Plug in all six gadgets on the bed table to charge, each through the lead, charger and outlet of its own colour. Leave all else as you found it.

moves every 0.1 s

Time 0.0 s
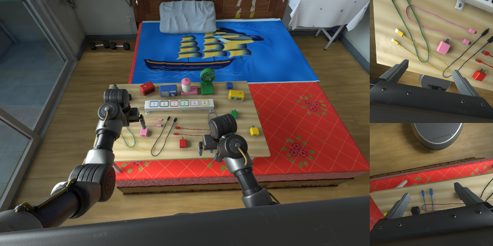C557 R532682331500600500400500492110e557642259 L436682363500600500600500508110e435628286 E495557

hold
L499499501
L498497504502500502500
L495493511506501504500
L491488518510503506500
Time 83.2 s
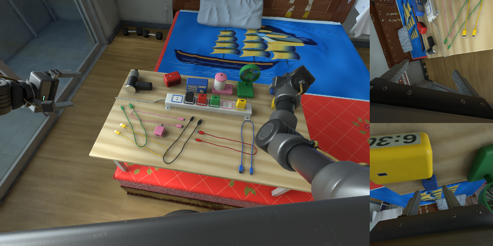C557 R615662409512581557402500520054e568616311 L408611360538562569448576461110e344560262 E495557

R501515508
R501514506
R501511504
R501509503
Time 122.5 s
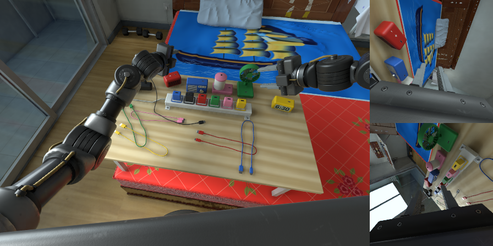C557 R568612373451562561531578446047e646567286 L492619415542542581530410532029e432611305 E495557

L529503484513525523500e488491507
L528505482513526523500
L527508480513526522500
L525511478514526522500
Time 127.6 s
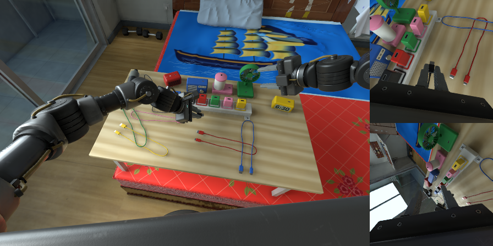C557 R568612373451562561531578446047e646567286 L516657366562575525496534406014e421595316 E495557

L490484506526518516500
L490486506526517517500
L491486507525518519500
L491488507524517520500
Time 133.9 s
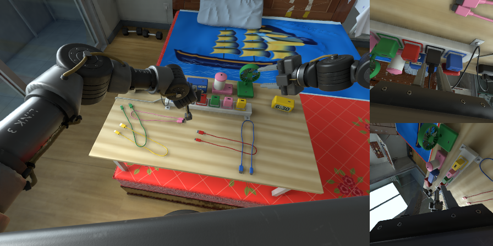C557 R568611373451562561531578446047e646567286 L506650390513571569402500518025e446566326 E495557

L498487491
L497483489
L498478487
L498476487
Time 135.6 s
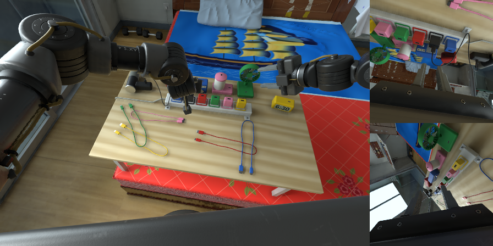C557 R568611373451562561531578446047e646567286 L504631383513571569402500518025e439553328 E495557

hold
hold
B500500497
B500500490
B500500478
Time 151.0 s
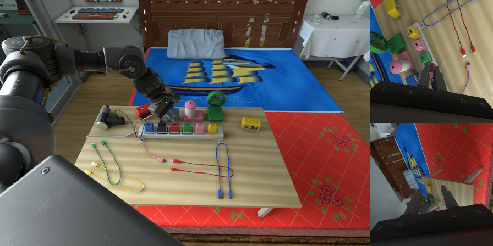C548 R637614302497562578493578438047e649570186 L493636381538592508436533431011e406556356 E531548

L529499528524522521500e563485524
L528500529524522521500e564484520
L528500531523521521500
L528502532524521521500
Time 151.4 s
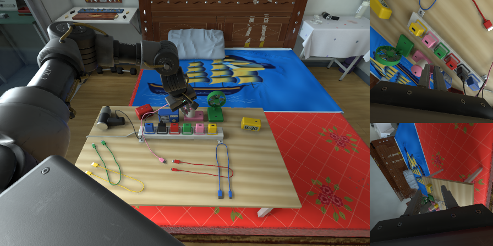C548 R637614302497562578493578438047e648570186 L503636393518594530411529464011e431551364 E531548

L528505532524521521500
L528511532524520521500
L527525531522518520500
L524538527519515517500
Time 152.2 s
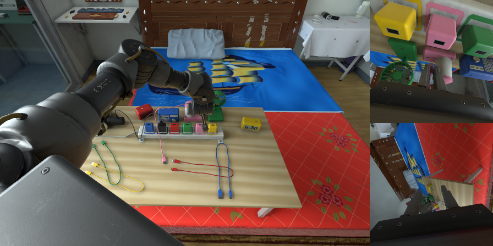C548 R637614302497562578493578438047e649570186 L518656410503578563400500504011e466563362 E531548

L501510501
hold
hold
hold
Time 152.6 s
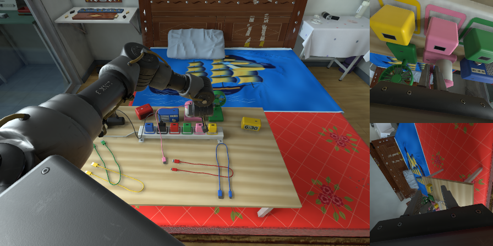C548 R637614302497562578493578438047e648570186 L518657410502578563400500504011e467565361 E531548

hold
L502501503
L504503508
L506506513
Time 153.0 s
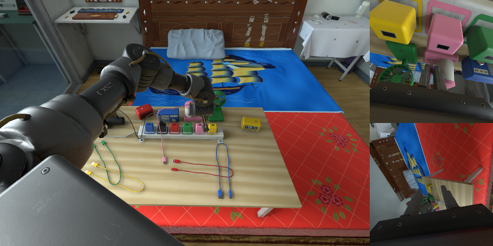C548 R637614302497562578493578438047e649570186 L519658412502578563400500504011e468565361 E531548

L506508516
L506508514
L504508511500499500500
L503506507
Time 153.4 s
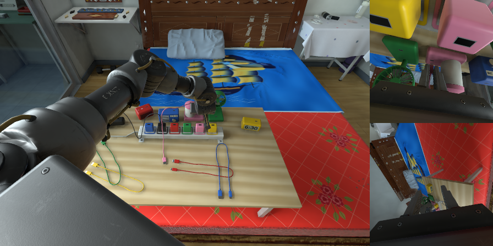C548 R637614302497562578493578438047e649570186 L521661417502578563400500503011e472568360 E531548

L501505503
L500505501
L500506500
L500506500
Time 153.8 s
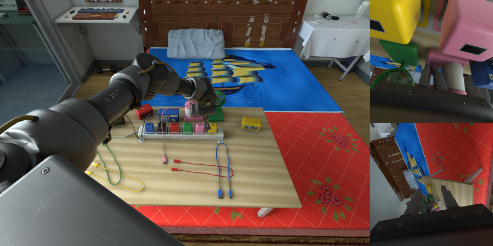C548 R637614302497562578493578438047e649570186 L521664418502578563400500503011e473571359 E531548

L500506500
hold
hold
hold
L500506500
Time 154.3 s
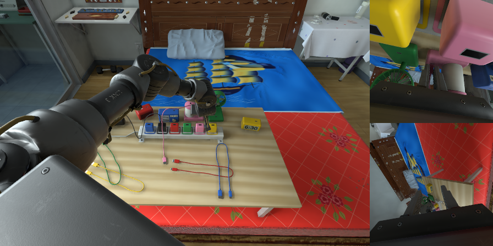C548 R637614302497562578493578438047e649570187 L521664418502577563400500503011e473571359 E531548

L500508500
L500510500
L500511500
hold
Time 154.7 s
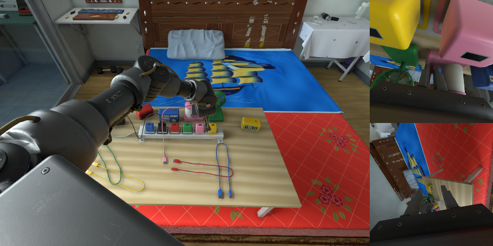C548 R637614303497562578493578438047e649570187 L522664419501577564400500502011e474572359 E531548

L501511500
hold
R501501502
hold
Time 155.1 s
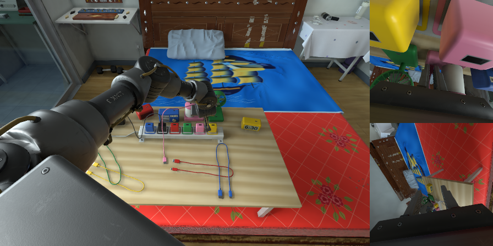C548 R637614302497562578493578438047e649570187 L522665419501577564400499502011e474572359 E531548

L501509499
hold
L501510499
hold
hold
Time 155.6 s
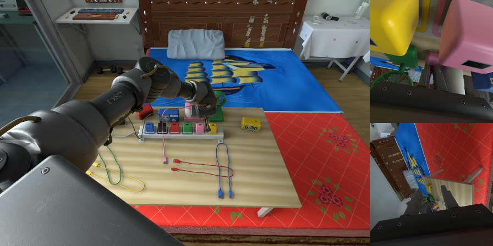C548 R637614302497562578493578438047e649570187 L522666418501577564400499502011e474573358 E531548

L501508499
R500500502 L500508499
hold
hold
hold
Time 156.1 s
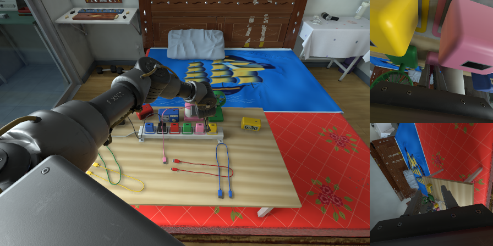C548 R637614303497562578493578438047e649570187 L521666419501577564400500502011e474573359 E531548

L501505500
L501503500
hold
L500503499499501500510
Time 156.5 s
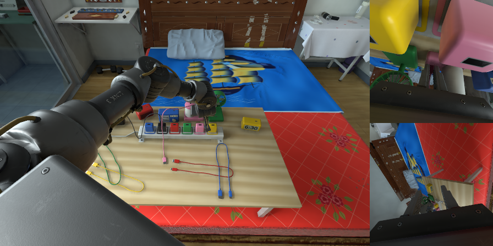C548 R637614302497562578493578438047e649570186 L521665418501578563400500502011e474572358 E531548

hold
hold
hold
L500499500
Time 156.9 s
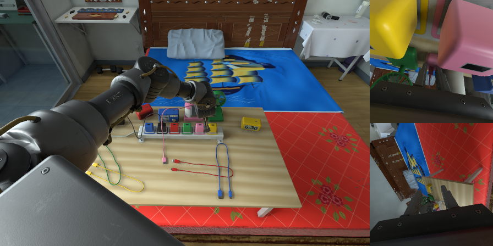C548 R637614302497562578493578438047e648570186 L521666418502578563400500503021e473573358 E531548

L500496498
L500493496
L500488492
L500482489
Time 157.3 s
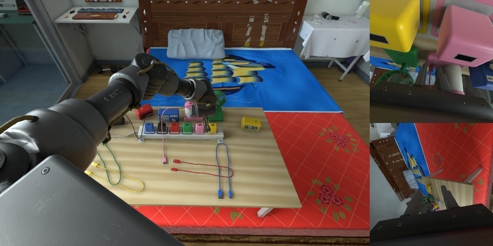C548 R637614302497562578493578438047e649570186 L521664416502578563400500503021e472571359 E531548

L500476489
L499475489
L500479491
L500486494
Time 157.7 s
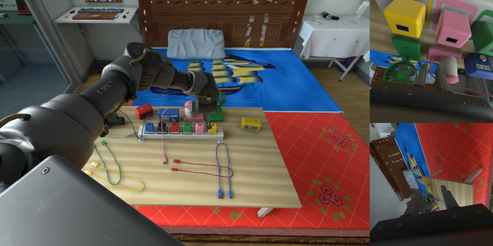C548 R637614302497562578493578438047e649570186 L521654411502578563400500503021e469564361 E531548

L500493497
hold
L500500500
hold
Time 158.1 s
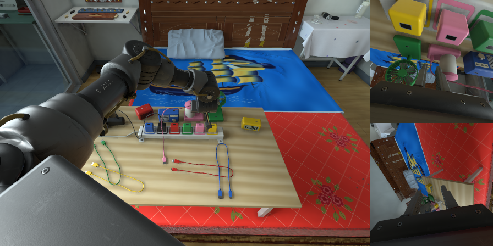C548 R637614302497562578493578438047e649570186 L521653411502578563400500503021e469563361 E531548

L500500500
R500499500 L500499500
R500494500e500494500 L500494500e501492500
R499486500e500486500 L500487500e501485500
R499479500e500479500 L500479500e500478500
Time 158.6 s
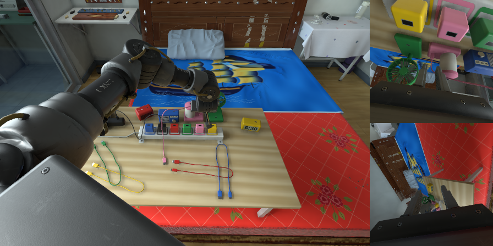C548 R637614302497562578493578438047e648570186 L521653411502578563400500503021e469562361 E531548

R499474499e500476500 L499474499e499475500
R500471499e500474500 L499470500e499472501
R500473500e500475500 L500473500e499474500
R500475500e500476500 L500475500e500476500
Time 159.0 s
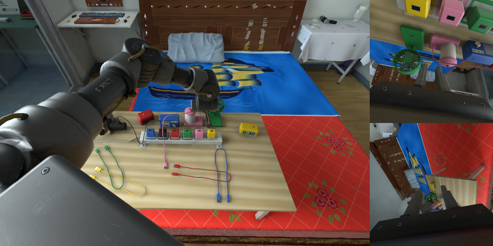C548 R637613302497562578493578438047e649569186 L521651411502578563400500503021e469562361 E531548

R500475501e500475500 L500475500e500476500
R500475500e500475500 L500475500e500475500
R500476500e500476500 L499476500e500476500
R499476500e500476500 L499477500e500477500
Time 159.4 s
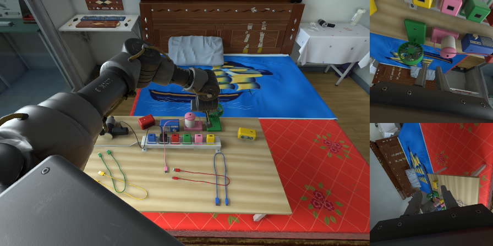C548 R637613302497562578493578438047e649569186 L521651411502578563400500503021e469562361 E531548

R500476500e500476500 L500476500e500476500
R500476500e500476500 L500476500e500476500
R500478500e500477500 L500478500e501477500
R500482500e500479500 L500482500e501480499
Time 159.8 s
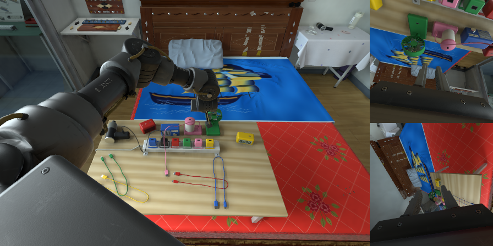C548 R637613302497562578493578438047e649568186 L521651411502578563400500503021e469561361 E531548

R500488500e499485499 L500488500e501486499
Re500492498
L500500499
hold
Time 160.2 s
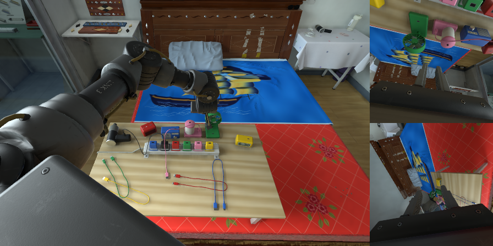C548 R637615302497562578493578438047e649570186 L521653411502578563400500503021e469563361 E531548

hold
hold
L497494497498496496508
L495489494496491493500
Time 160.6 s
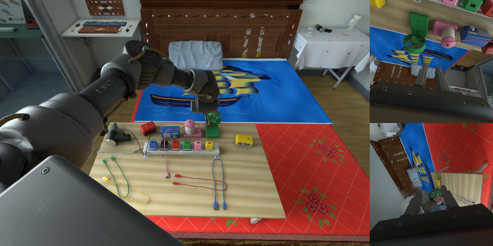C548 R637614302497562578493578438047e648570186 L521652411502578562400501502021e468563361 E531548

L490487490493484488500
L487489486490477483500
L484492483488472481500
L483494481487470481500e477499503
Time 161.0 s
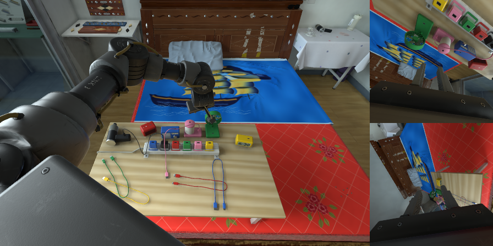C548 R637614302497562578493578438047e649570186 L516648406503585553406520473029e460561363 E531548

L482498480486468482500
L483499481486467483500
L483502480486467485500
L483502481486467486500
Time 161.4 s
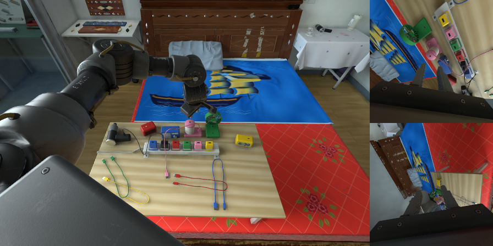C548 R637614302497562578493578438047e649570186 L509647398504593537434530431029e451563364 E531548

L483504480485466488500e481501500
L483504481485466489500e484497500
L483505480485465491500e485495500
L483506479486465493500e486496500
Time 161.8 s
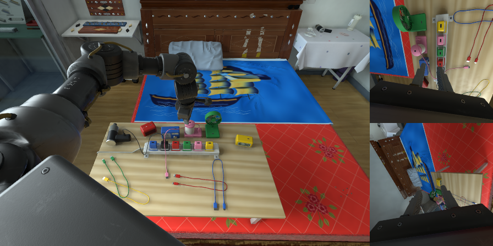C548 R637615302497562578493578438047e649570186 L504649391505597522472523407029e443563364 E531548

L483508480486465495500e486502499
L484508480485465496500e485505498
L483511480485464497500e488503499
L484511480485464498500e489504499
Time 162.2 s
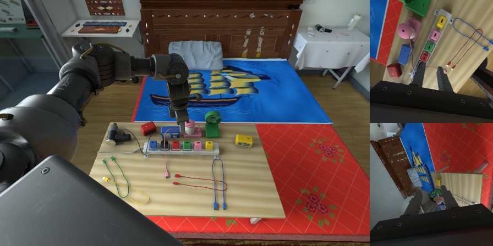C548 R637614302497562578493578438047e648570186 L497652383505600505520504402029e438564364 E531548

L483513479485464500500e488507498
L483514479485464502500e490507498
L483517479485464504500e491510497
L484518480485465505500e491513496
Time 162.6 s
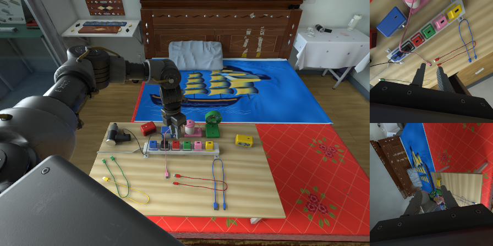C548 R637614302497562578493578438047e649570186 L489658374506599485570485430029e434566363 E531548

L484522479485466506500e493518496
L483526479485465508500
L483532479485466510500
L483538479485467511500
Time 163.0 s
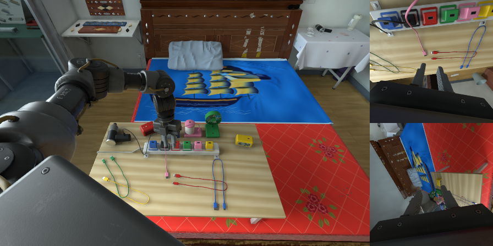C548 R637614302497562578493578438047e649570186 L483668366507595468595485474029e432575361 E531548

L486547480486470511500
L488554481488474511500
L492552486492482508500
L496543491495490504500
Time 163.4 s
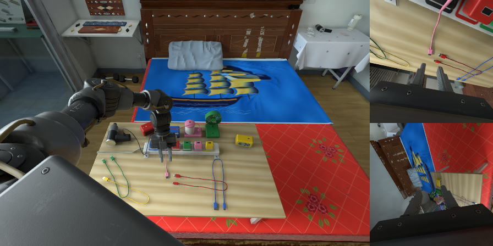C548 R637614302497562578493578438047e649570186 L478688358507589455599497510029e437589356 E531548

L498530495498496502500
L498521497500498501500
L499510499
hold
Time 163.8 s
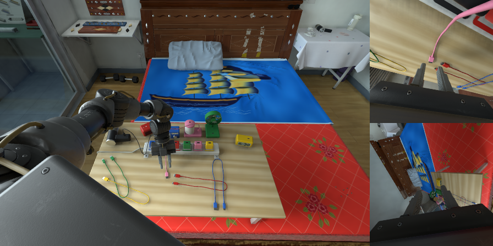C548 R637614302497562578493578438047e648570186 L477697357507588454599499515029e442595354 E531548

L501500500500500500500
hold
hold
hold
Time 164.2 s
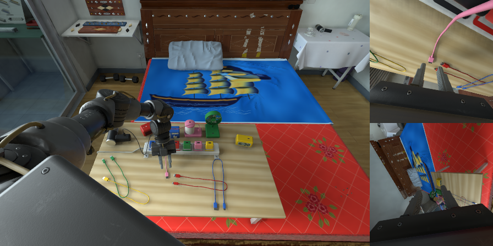C548 R637614302497562578493578438047e649570186 L477698357507588454599499515029e442595354 E531548

hold
L500503499
L500506497
L501511494
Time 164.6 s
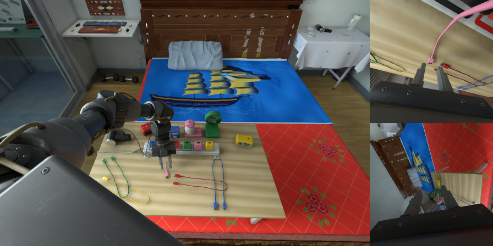C548 R637614302497562578493578438047e649570186 L477699356507588454599499515029e443596354 E531548

L501514492
L501515492
L500513495
L501511497
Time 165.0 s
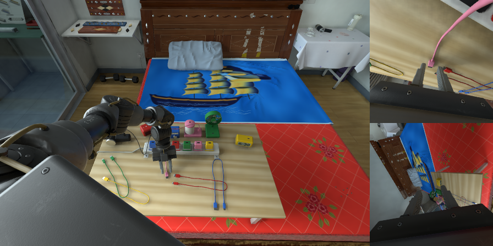C548 R637614302497562578493578438047e649570186 L478705354507588454599499515029e444600352 E531548

L500509498
L500506499
L500504499
hold
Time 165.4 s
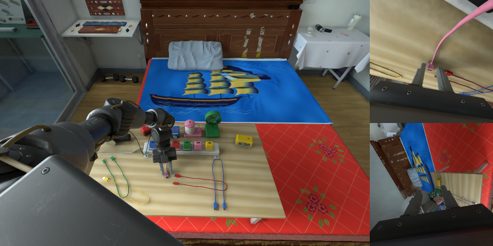C548 R637614302497562578493578438047e649570186 L478707353507588454599499515029e446602350 E531548

L500501500
L499500500500500500478
L500500500
hold
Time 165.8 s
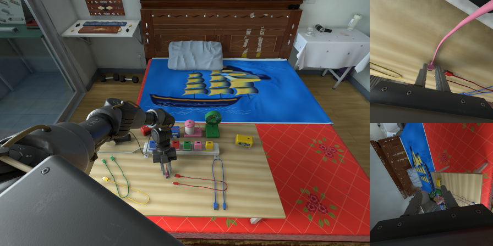C548 R637614302497562578493578438047e649570186 L478707353507588454599499515015e446602350 E531548

hold
hold
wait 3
L498494500
L495486501501501499500
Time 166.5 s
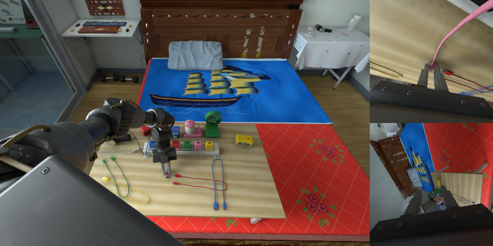C548 R637614302497562578493578438047e648570186 L477706353507588454599499515014e446602351 E531548

L492473503502502497500
L492463506503503493500
L497454513507506485500
L504451520512508478500e439467501
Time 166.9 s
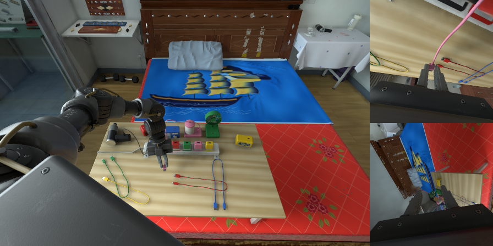C548 R637614302497562578493578438047e649570186 L476691357517590460599485508014e429593354 E531548

L514454527518506474500e440471495
L523462531523503474500e448481489
L529472532529498479500e457490486
L531479533533494486500
